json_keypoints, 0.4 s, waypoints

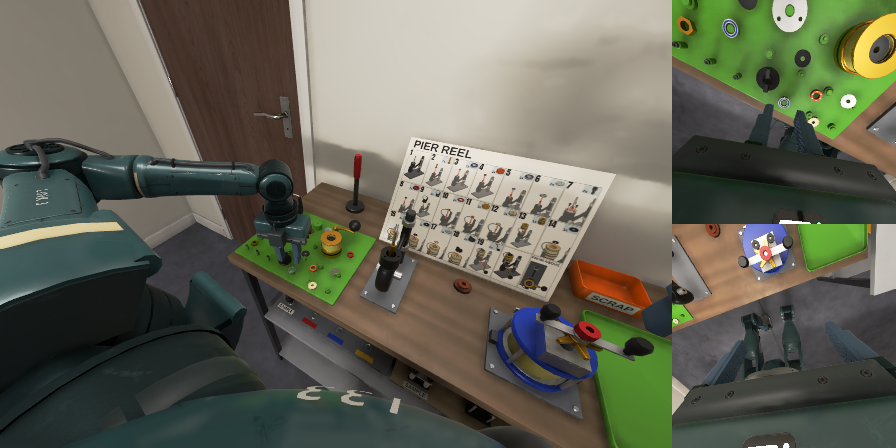R 317 -154 317, 0 0 -100, 0 -100 0, 110. L 332 369 61, 0 0 -100, 40 -92 0, 30. Base. Head 37 40. Camera 97 51 483, 61 46 -64, 60 -80 0
{"right": {"points": [317.2, -154.0, 436.9, 317.2, -89.0, 316.9, 317.1, -219.0, 316.8]}, "left": {"points": [331.7, 368.2, 181.1, 341.8, 345.8, 61.0, 321.6, 391.6, 61.2]}, "base": [0.0, 0.0, 0.000], "head": [0.646, 0.699]}

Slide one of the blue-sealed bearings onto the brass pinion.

{"left": {"points": [333.2, 369.2, 138.8, 342.4, 346.2, 18.7, 322.2, 392.1, 18.9]}, "head": [0.643, 0.700]}
